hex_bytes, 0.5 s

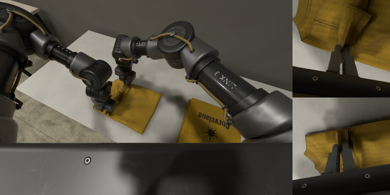R -132 581 443, -15 99 6, 89 16 -42, 7. L -216 580 261, -14 99 6, 89 15 -42, 6. Base. Head 0 60. Camera 631, 0 87 50, 100 0 0

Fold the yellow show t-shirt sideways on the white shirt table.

7F97AE8688858167FFB968007B3869890811800B93800800800800800
